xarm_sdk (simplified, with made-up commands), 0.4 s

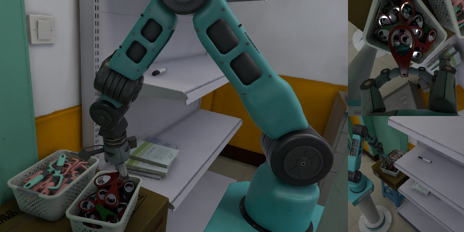R 430 50 887, 7 -30 -95, 82 -53 23, 13, tips 0 -18 107, 19 68 121, 0 10 110, -19 65 122. Camera 43 560 1299, 40 -85 -34, -89 -45 10
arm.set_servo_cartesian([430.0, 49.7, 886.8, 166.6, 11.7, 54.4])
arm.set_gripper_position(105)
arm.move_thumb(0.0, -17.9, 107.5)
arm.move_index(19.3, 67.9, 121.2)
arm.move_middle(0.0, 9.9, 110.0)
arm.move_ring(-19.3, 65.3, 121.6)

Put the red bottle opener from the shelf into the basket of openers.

arm.set_servo_cartesian([433.0, 62.6, 863.3, 166.6, 11.7, 54.3])
arm.set_gripper_position(0)
arm.move_thumb(0.0, -9.5, 103.3)
arm.move_index(19.3, 67.6, 121.4)
arm.move_middle(0.0, -3.2, 102.3)
arm.move_ring(-19.3, 66.1, 121.7)
